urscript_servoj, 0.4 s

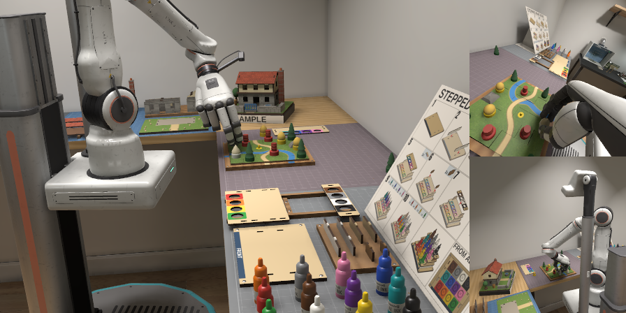R joints -50 -7 138 -62 85 128, 374 132 57, 21 3 -98, 18 -98 1, 15, tips 21 48 176, 33 83 178, 9 85 177, -15 61 80, -31 59 73. Torso joints 398. Base. Camera 542 -1332 464, -11 95 -30, 99 10 -5
servoj([-0.8645, -0.1235, 2.4064, -1.0898, 1.4870, 2.2386])
rq_move(226)
set_thumb([0.021, 0.048, 0.176])
set_index([0.033, 0.083, 0.178])
set_middle([0.009, 0.085, 0.177])
set_ring([-0.015, 0.061, 0.080])
set_little([-0.031, 0.059, 0.073])
set_torso([0.398])
set_base([0.000, 0.000, 0.0000])

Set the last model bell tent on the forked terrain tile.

servoj([-0.8669, -0.0959, 2.4104, -1.0897, 1.4675, 2.2643])
rq_move(255)
set_thumb([0.022, 0.056, 0.174])
set_index([0.033, 0.077, 0.176])
set_middle([0.009, 0.082, 0.176])
set_ring([-0.014, 0.060, 0.080])
set_little([-0.030, 0.059, 0.073])
set_base([0.000, 0.000, -0.0001])
